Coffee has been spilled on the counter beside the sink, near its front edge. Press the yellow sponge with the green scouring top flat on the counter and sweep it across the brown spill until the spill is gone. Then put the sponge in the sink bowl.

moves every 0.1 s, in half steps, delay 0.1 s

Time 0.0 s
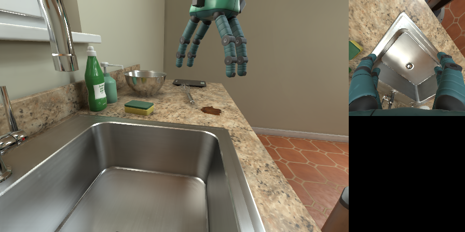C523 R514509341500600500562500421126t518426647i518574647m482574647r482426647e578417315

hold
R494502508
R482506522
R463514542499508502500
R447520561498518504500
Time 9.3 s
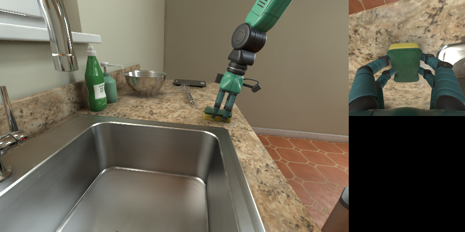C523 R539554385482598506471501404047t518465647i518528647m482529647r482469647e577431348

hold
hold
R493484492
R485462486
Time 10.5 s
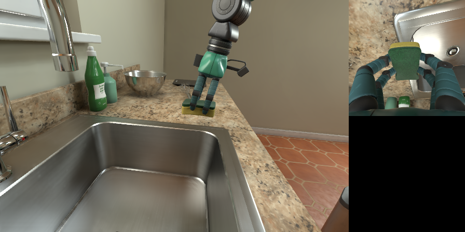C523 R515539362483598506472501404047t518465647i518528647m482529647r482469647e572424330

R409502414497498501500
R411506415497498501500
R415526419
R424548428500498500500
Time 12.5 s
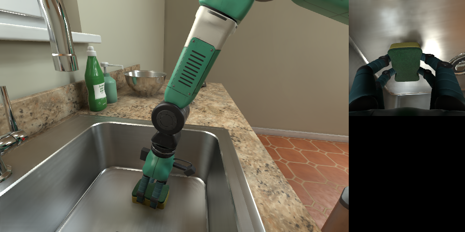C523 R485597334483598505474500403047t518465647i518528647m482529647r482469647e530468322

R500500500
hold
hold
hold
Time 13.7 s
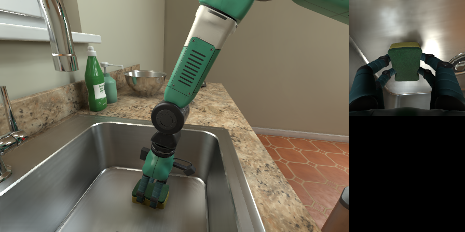C523 R485596334483598505474500403049t518464647i518529647m482530647r482469648e530468322

Rt500485499i500521499m500521499r500481499
Rt500488499i500518499m500519499r500482498
Rt500495499i500509499m500509499r500491499
hold
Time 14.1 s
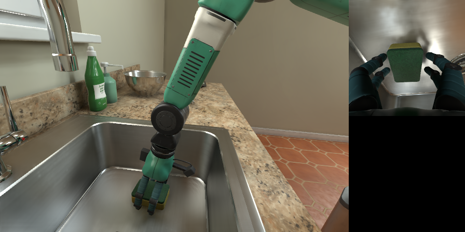C523 R485597334483598505474500403086t518448646i518551647m482551647r482449647e530469322

R500500500r500501500
Rr500501500
hold
R500488500
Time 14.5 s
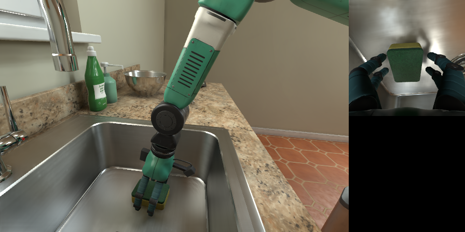C523 R485597334483598505474500403088t518448646i518552647m482552646r482448646e530469322

R500468500
R500438500
R500410500
R500388500
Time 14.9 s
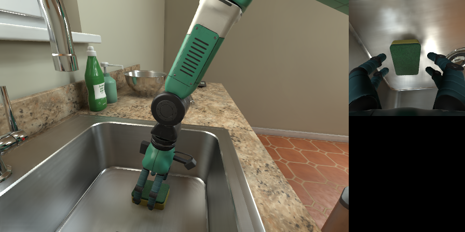C523 R485589334483598505474500403088t518448646i518552647m482552646r482448646e532464321

R503378499
R505376498
R510376498
R515380496
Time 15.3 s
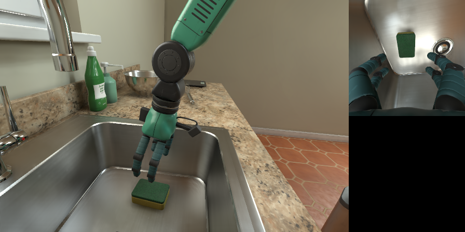C523 R485566334483598505474500403088t518448646i518552647m482552646r482448646e541448319

R521382493
R526402493
R521428493
R514458498
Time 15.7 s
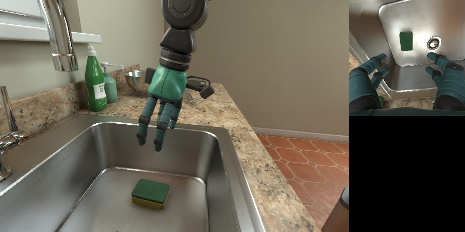C523 R489545333482598505474500403088t518448646i518552647m482552646r482448646e553433315

R507482499
hold
hold
hold
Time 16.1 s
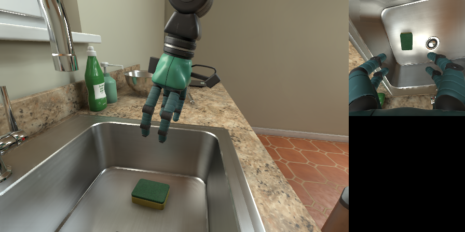C523 R491541332483598505474500403088t518448646i518552647m482552646r482448646e557430315

hold
hold
hold
hold
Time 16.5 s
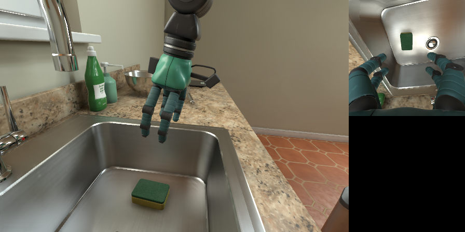C523 R491541332483598505474500403088t518448646i518552647m482552646r482448646e557430315

hold
hold
hold
hold
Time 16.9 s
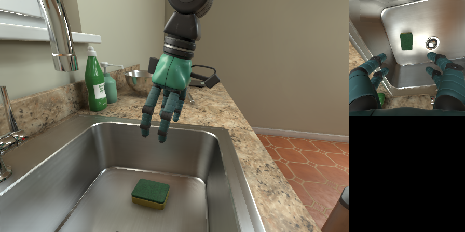C523 R491541332483598505474500403088t518448646i518552647m482552646r482448646e557430315

hold
hold
hold
hold
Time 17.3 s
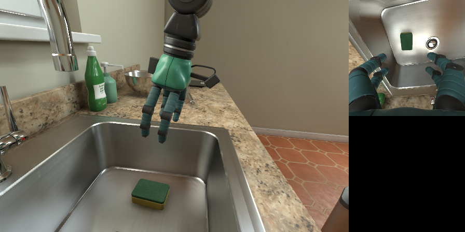C523 R491541332483598505474500403088t518448646i518552647m482552646r482448646e557430315

done
